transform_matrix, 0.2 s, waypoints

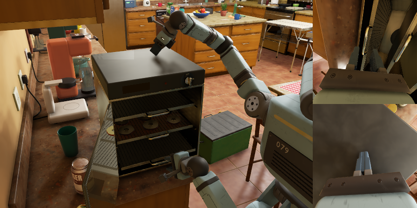R 421 -596 1489, 46 -38 -80, -64 -77 0, 0. L 479 -274 1114, 21 -85 -49, -1 -50 87, 31. Camera 812 451 1798, -31 -83 -46, -93 36 -1
right matrix: 0.612 -0.641 0.464 0.421 -0.514 -0.768 -0.383 -0.596 0.602 -0.004 -0.799 1.489; gripper: 0.000
left matrix: 0.978 -0.005 0.208 0.479 0.177 -0.500 -0.848 -0.274 0.108 0.866 -0.488 1.114; gripper: 0.031

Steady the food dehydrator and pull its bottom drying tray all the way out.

right matrix: 0.621 -0.639 0.454 0.421 -0.517 -0.769 -0.377 -0.596 0.590 0.000 -0.808 1.480
left matrix: 0.978 -0.005 0.208 0.480 0.177 -0.501 -0.847 -0.275 0.108 0.866 -0.489 1.114
